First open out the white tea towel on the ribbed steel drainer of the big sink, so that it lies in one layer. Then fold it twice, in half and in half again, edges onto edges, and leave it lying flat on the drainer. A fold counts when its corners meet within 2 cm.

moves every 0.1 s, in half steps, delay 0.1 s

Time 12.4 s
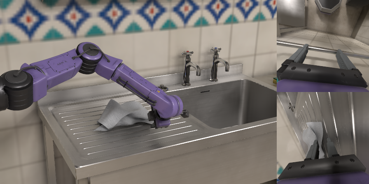C520 R515667606477563574519578440023e455592577 L303607604500600500410500457094e288553521

R478520536492500498495
R483514534496500500500
R489508533497500501492
R493506524
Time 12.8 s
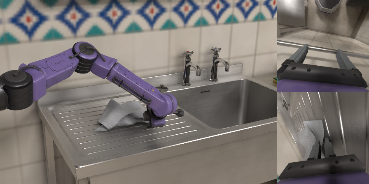C520 R511671612477566571520575437010e451592580 L303607604500600500410500457094e288553521

R494504513500500500490
R496502507
R498502503
R498502503
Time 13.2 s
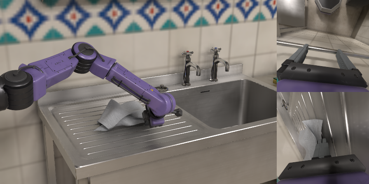C520 R510671615477567571520575436002e450593581 L303607604500600500410500457094e288553521

hold
R499502502
hold
hold
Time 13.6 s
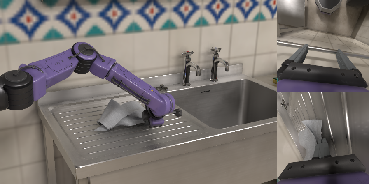C520 R510672615477567571520575436002e450593581 L303607604500600500410500457094e288553521

hold
hold
hold
R496496491500494500519
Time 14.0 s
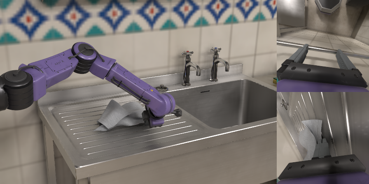C520 R510672615477567571520575436002e450593581 L303607604500600500410500457094e288553521

R495492481500490500522
R492496479500490500500
R494508475
R495510485
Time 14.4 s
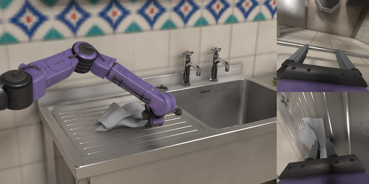C520 R509670613474566571523575438022e451592580 L302607604500600500410500457094e288553521

hold
hold
R496508491496498500500
hold
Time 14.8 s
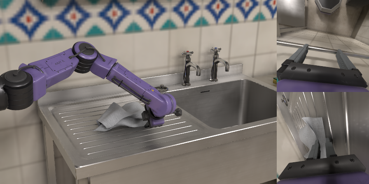C520 R509671613474565571523576439021e451592580 L303607604500600500410500457094e288553521

hold
R500496496493494500506
R505486503489488498510
R509484515484482495500
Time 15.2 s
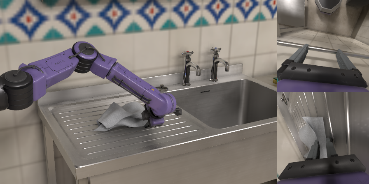C520 R508670613473566570524575439029e451592580 L303607604500600500410500457094e288554521

R513486532485478493503
R507494542487478494500
R500498542490482496500
R492500540495488497500
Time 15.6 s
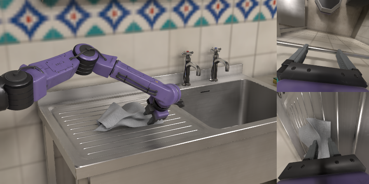C520 R511668618467573560534569436034e451594580 L303607604500600500410500457094e288554521

R486500534
R484502530
R483502527500500500488
R490504517
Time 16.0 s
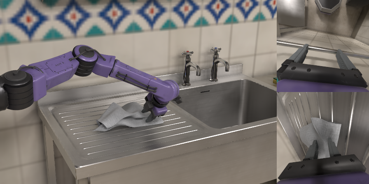C520 R508668625466574558538567436022e450595581 L303607604500600500410500457094e288553521

R497506505500500500489
R502506497
R504506493500500500494
R504506493500500500494
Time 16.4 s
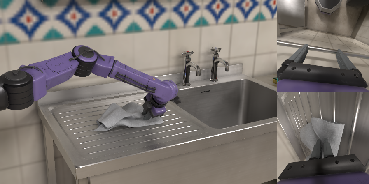C520 R508669625466574558538567436002e450596581 L303607604500600500410500457094e288553521

R504508493
R505510491
R505508491
hold
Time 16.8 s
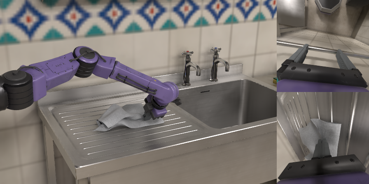C520 R508671624466574558538567436003e451596580 L303607604500600500410500457094e288553521

hold
R500502500
hold
hold
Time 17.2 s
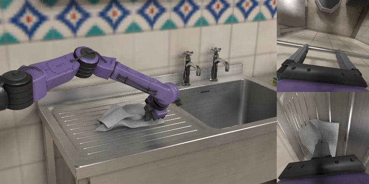C520 R509671624466574558538567436003e452597580 L303607604500600500410500457094e288553521

R500498500 L500496500
R500484500e496484502 L500482500e500482500
R500466500e496466502 L500464500e500464500
R498448499e496450502 L500446500e500448500
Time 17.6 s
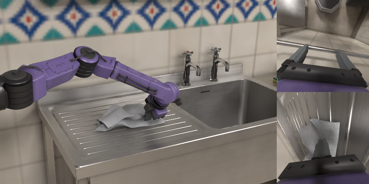C520 R509669624466574558538567436002e452596580 L303605604500600500410500457094e288553521

R498438499e496442502 L499438497e500446500
R498438499e496442502 L499440497e500446500
R500442500e500444500 L498444499e500446500
R500454500e503450499 L500454500e500446500
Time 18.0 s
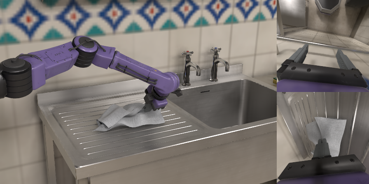C520 R509659624466574558538567436002e451587580 L303595603500600500410500457094e288544521

R500470500e504462498 L500470500e500458500
Le500478500
hold
R500498500
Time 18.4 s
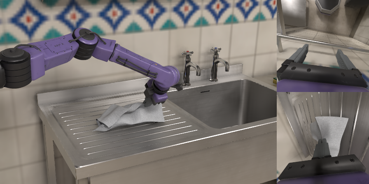C520 R509654624466574558538567436002e451580580 L303590603500600500410500457094e288536521

hold
hold
hold
R499496497
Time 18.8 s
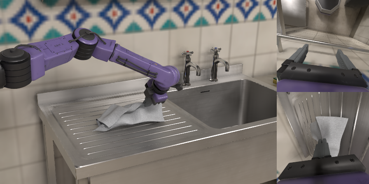C520 R509654624466574558538567436002e451580580 L303590604500600500410500457094e288536521

R500480488493502496500
R500460474486506489500
R500434458475508480500
R499414448469510474500
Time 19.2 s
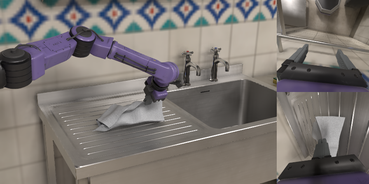C520 R509650621470578555539562432002e449578582 L303590604500600500410500457094e288536521

R501402442465512474500
R503398438465512474500
R505402435465512474500
R506404429466510475500
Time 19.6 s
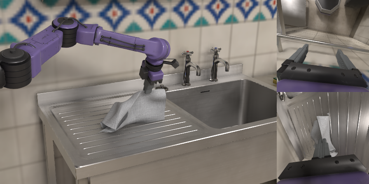C520 R509634611487591539542541419002e435571588 L302590604500600500410500457094e288536521

R509408421474508477500
R511408413482506480500
R514412405489504484500
R516414402491502485500e494464491
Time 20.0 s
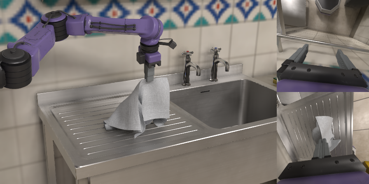C520 R511618598502597526542523412002e426566589 L303590604500600500410500457094e288536521

R517416400491502485500
R519416401492502483500
R518418403492502483500
R519418401492500483500
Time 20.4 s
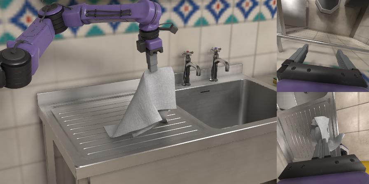C520 R514601578513597521543513411002e426558587 L303590604500600500410500457094e288536521

R520420399491500485500
R524422397491502485500e524468477
R531428397491502488500
R536434395493502489500
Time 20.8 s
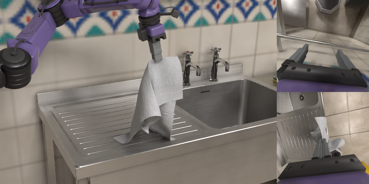C520 R517589563521596516543506410002e428552584 L303590603500600500410500457094e288536521

R542438394493500489500
R543440392493500489500
R544440394493500489500e555472452
R544442394493500489500
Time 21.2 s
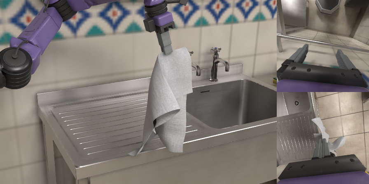C520 R525578545527595513543500410002e436546577 L303590604500600500410500457094e288536521

R542442397492500490500
R541446403494500491500e527444425
R532454421495500492500e504430420
R523466439497500493500e490432428
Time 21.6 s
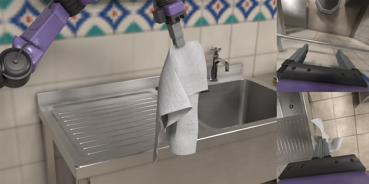C520 R532569527532594509543494410002e445540566 L303590604500600500410500457094e288536521

R512478465497500493500e488460458
hold
hold
hold
